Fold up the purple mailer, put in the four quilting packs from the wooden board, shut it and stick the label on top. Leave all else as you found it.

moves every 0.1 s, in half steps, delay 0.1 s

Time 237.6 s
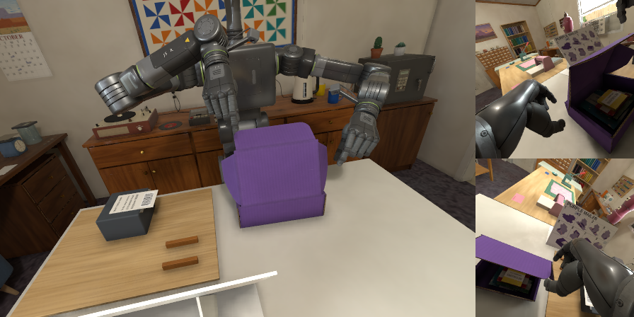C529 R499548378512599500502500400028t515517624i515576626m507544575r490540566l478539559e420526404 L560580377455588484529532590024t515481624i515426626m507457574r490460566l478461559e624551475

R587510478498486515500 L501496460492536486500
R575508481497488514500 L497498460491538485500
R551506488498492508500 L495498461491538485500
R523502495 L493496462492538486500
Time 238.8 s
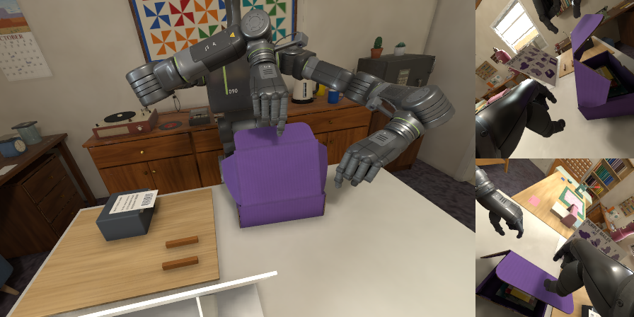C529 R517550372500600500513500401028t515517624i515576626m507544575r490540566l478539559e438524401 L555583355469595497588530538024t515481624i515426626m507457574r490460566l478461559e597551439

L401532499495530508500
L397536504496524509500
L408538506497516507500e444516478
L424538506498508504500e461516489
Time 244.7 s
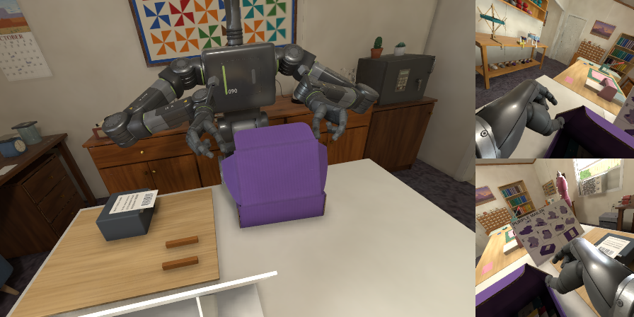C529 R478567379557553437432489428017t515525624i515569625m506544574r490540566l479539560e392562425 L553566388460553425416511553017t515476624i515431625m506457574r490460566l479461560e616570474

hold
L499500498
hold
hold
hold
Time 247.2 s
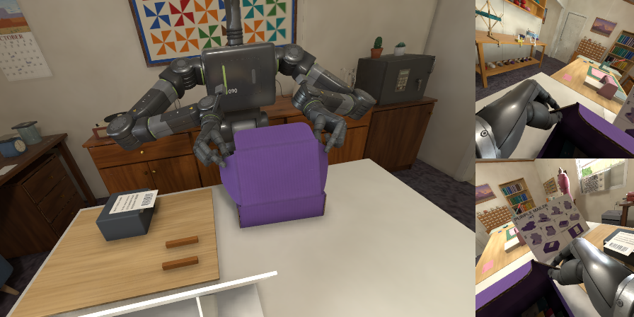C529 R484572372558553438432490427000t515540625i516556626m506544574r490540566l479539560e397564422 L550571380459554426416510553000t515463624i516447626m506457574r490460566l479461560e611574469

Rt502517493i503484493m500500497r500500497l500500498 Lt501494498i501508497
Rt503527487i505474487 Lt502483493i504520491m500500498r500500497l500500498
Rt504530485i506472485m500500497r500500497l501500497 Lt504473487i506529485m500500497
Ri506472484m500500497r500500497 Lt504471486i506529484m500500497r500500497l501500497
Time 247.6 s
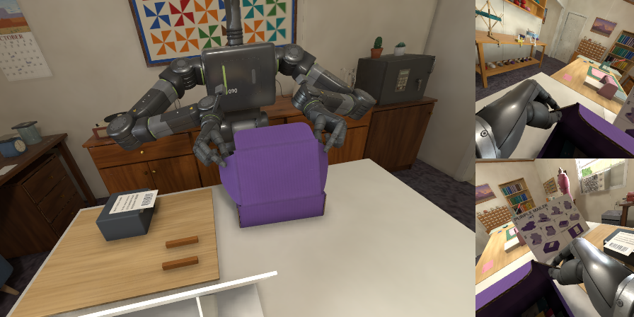C529 R484572372558553438432490427000t515542624i516554625m506544571r490540563l479539557e397564422 L550572380460554426416510553000t515461624i517449625m506457572r490460564l479461558e611574469

Rm500500497r500500497l501501498 Li506529484m500500497r500500497
Ri506472485m500500497r500500497l500500498 Lm500500497r500500497l501499498
Rm500500497r500500497l500500498 Lm500500497r500500497l500500498
Lm500500497r500500497l500500498
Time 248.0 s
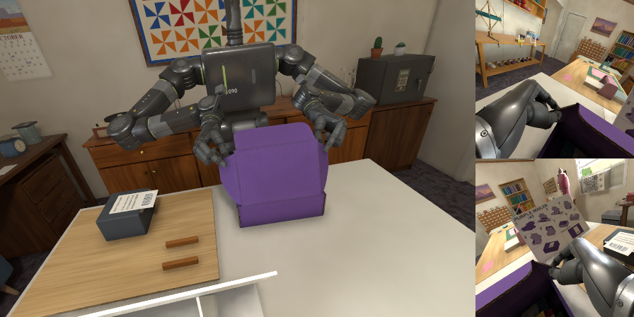C529 R484572372558553438432490427000t514542624i516554625m506544567r490540560l479540554e397564422 L550572380460554426416510553000t515461624i517449625m506457568r490460561l479460555e611574469

Rm500500497r500501497l500501498
R503496498503504501500 L496498500503496501500m500500497r500499497l500499498
R510494497505508501500m500500497l500501498 L488494496505492501500
R518492499507514500500 L478494495507486503500
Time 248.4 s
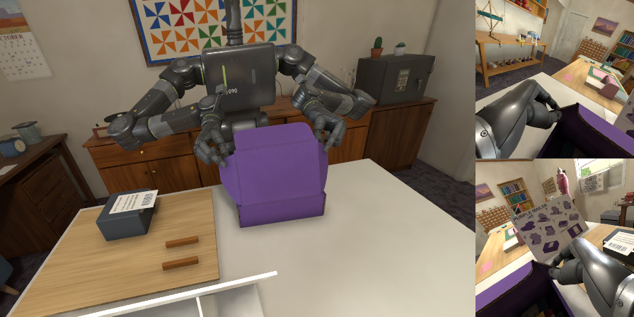C529 R484571372556555438430491429000t514543624i516554625m507544564r490541557l478541552e399565421 L549571380461555426415509551000t515461624i517449625m506457565r491459557l479459553e609574467

R525496503506518499500m500501498r499501499l500501499 L471496499505484504500m500499498r499499499l500499498
R530498507503516498500e562512472 L466500502502484503500e454516455
R533500508501510497500 L465502500501490502500
R529500506r500502499 L468502501500496500500m500499500r500498499
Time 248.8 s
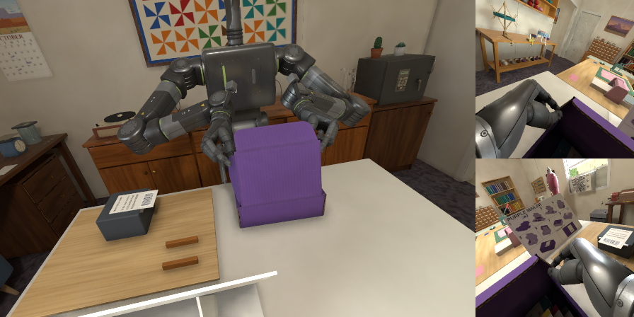C529 R488571372550556434423493436000t516542624i516554625m507545563r490542556l478542551e408567417 L545571379468556423410507542000t517461624i517449625m506456563r490458556l478459551e602577461

R527502507499500498500 L469502500
R519512516493496500500 L474512511493504500500
R511528533482492497500e492536526 L480528529482510497500
R504542545473486498500t499528486e473558549 L484544543474514495500t499472486i507532482
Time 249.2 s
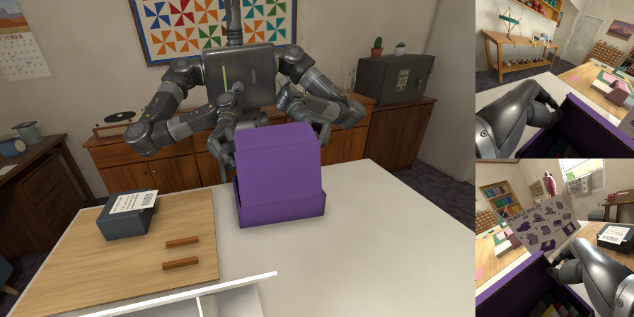C529 R491573375549552430422490438000t519543624i516556626m507545563r490543556l478542551e412570417 L542573381471551419409511540000t519461624i516447626m506455563r490457556l478458551e599580460

R500554547470484497500e466570567 L485554544471516494500
R501558541468484498500e463566574 L484560540471516494500
R502562534471484499500e463554571 L486564532471516494500
R503552524478486499500e472536554 L486554523479516496500
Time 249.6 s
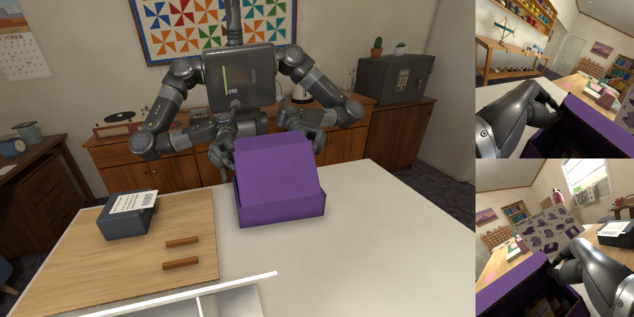C529 R489583383554535423426476437000t517542624i516556626m507545563r490543556l478542551e406583431 L542582389468534412412525541000t518462624i516447626m506455563r490457556l478458551e605584474

R507532512490490499500e484516528 L487534513492512498500
Re496502509 Lt499471486
L489508497
Rt499529485i506468483
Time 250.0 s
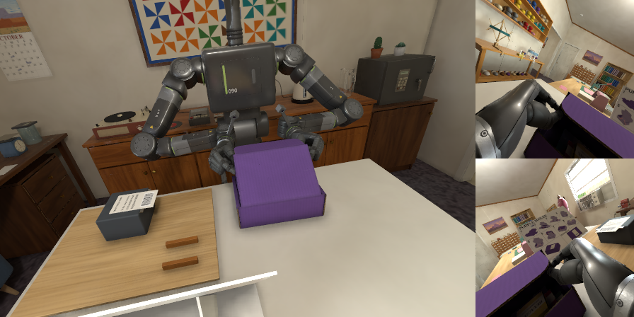C529 R489586384555530422427473438000t517542624i516557626m507545563r490543556l478542551e404585435 L541586391466530411414528542000t517462624i516447626m506455563r490457556l478458551e605585478

hold
R509504499t499526488i506471486 Lt498474488i506531484
R504504500t498521491i505475489 L495506499t496479491i505526488
R498504501t498515494i503482493 L500506500t496482493i504523490
Rt499505498i501494498 L501504497t496485494i504521491
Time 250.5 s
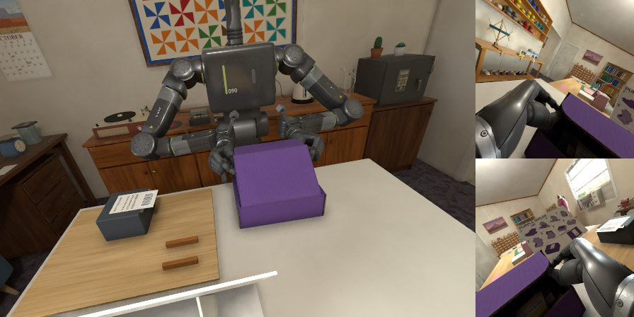C529 R488586384556530423427473437000t516541625i516556626m507545562r490543556l478542551e403585435 L542586391466530411414528543000t516463624i516447626m506455563r490457556l478458551e606584478

R500502500t501500500i500501500 Lt496485495i503518493
R502502499501496502500i500501500 Lt496486495i503516494
Rt500499500i500501500 Lt496486495i502515494
Rt500499499i500501499 Lt495487495i500514495
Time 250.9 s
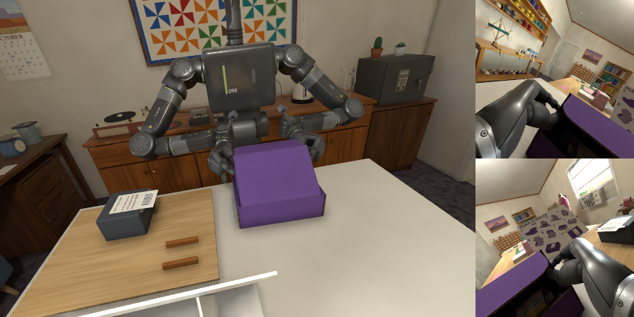C529 R488587384557531424428473436000t517539625i516559626m507545562r490543556l478542551e402585435 L542586391465531412414527544000t517465625i518448626m506455563r490457556l478458551e607584478

Rt499493499i499504499m500500502r500499501l500499501 L496502500i500513495
Rt498489499i499509499r500499502l500500503
Rt498491500i499509500m500499505r500498506l500499504 Lt496487496
Ri500504500m500498508r500499504l501497504 Lt496487496i502510497
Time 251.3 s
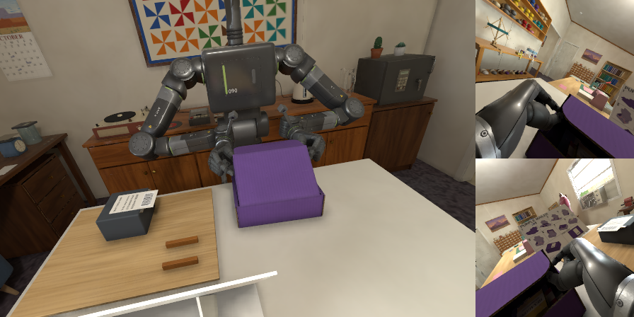C529 R489587384557531424429473435012t516530624i515568625m507545565r490542559l478541554e402584435 L542586391464531412414527544000t515466625i517450625m506455563r490457556l478458551e607584478

R497498502i500498500m500500505r500499507l501498504
R488490512501498502500m499501504l501499504 Li501508497
R478482522503496501500i500497500m500500502r500499503l500500502
R473478528504494502500m500500502r500500501l500500502
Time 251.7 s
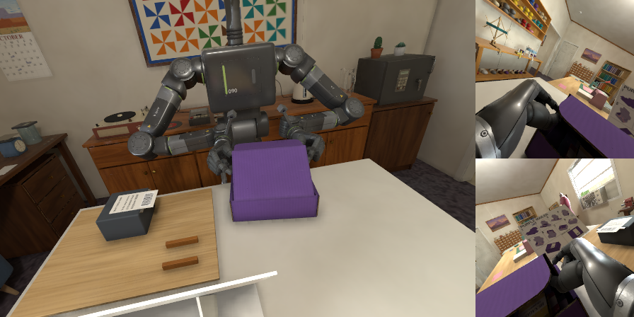C529 R486585387558532425430473434012t515528624i515566625m506544572r490540565l479539559e399583436 L541586391464531412415527545000t515465625i517449625m506455563r490457556l478458551e607584478

R472480526505494504500t500496500i500503500m500500502r500500501
R468480512512490512500t500491500i500509500e453460500
R465480496522486517500t499488499i500513500e444440492
R464482482527484521500t498492499m500499501e443428490
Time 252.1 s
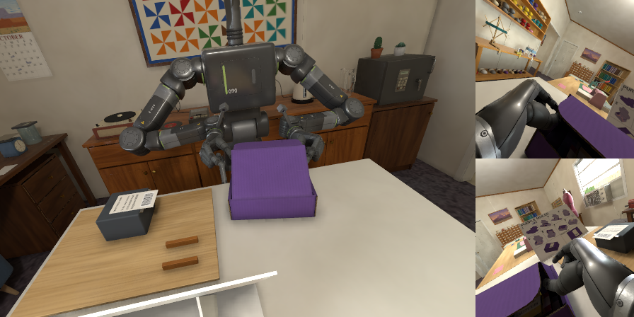C529 R481582390560542432437474427033t517511625i515575625m506544574r490540566l478539560e391576436 L541586391463531412415527545000t515465625i517449625m506455563r490457556l478458551e607584478

R465486477530484522500t497498499e448426494
R469488472530484522500t498501499e455426495
R475484473528484523500t500503500e462428495
R479476480526484524500t500503500
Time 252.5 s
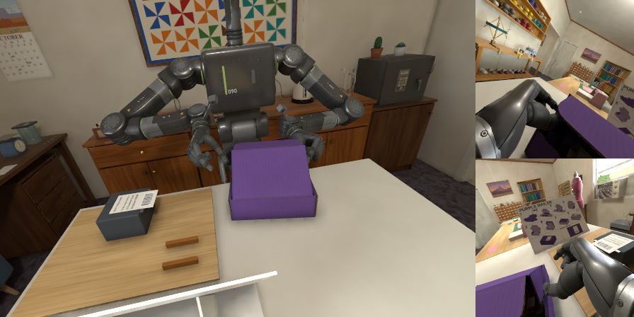C529 R475580386559561447447480418036t514511624i515580625m506543574r490540566l478539560e383565436 L541586391464531412415527545000t515465625i517449625m506455563r490457556l478458551e607584478

R481468488526482524500t501503501
R487466498526480524500
R493464504524480525500
R503464501523480526500
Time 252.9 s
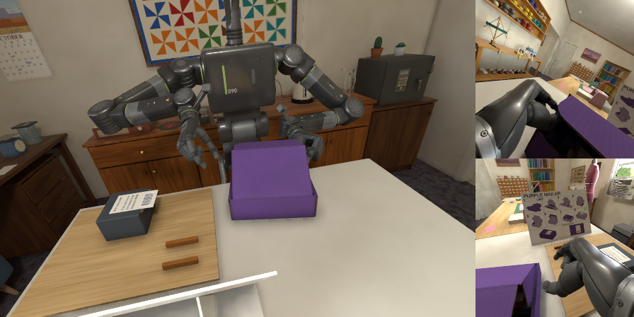C529 R471575385553578467461488409033t515514625i515580625m506543574r490540566l478539560e378552434 L541586391464531412415527545000t515465625i517449625m506455563r490457556l478458551e607584478

R512462493521478527500
R523460488519476528500
R530460489518476529500
R539462491517476527500
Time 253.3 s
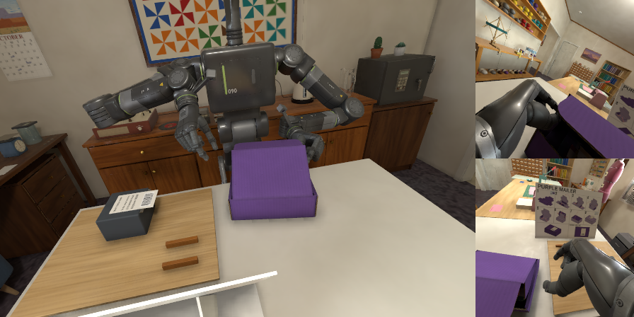C529 R474567384539591488479496402032t515514625i515580625m506543574r490540566l478539560e385544424 L541586391464531412415527545000t515465625i517449625m506455563r490457556l478458551e607584478

R547466493517476527500e564464440
R559472497514476527500
R573482500512476528500
R592496505511476526500
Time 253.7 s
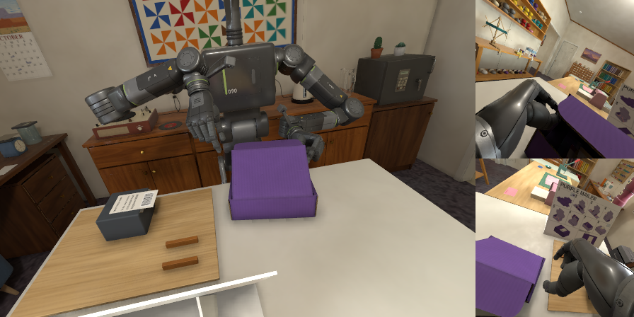C529 R485562384521598503496504400032t515514625i515580625m506543574r490540566l478539560e400537412 L541586391464531412415527545000t515465625i517449625m506455563r490457556l478458551e607584478

R605508511511478526500
R607516515509480523500
R601518516507484519500e612486470
R589518516504486514500e598488481
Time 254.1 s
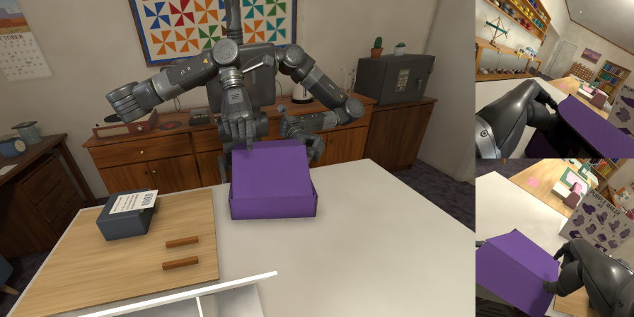C529 R505565387504599512509512401032t515514625i515580625m506543574r490540566l478539560e424534403 L541586391464531412415527545000t515465625i517449625m506455563r490457556l478458551e607584478

R571516513502490511500e580492489
R540510508501494506500
hold
R500498500
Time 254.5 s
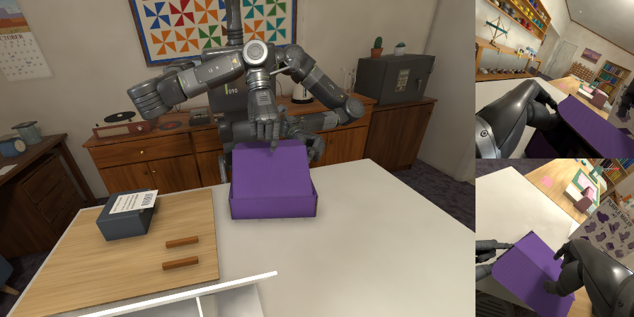C529 R515567389497599514513514402032t515514625i515580625m506543574r490540566l478539560e435533401 L542586391464531412415527545000t515465625i517449625m506455563r490457556l478458551e607584478

hold
Lt498487496i502509497
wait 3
R497498499
hold
hold
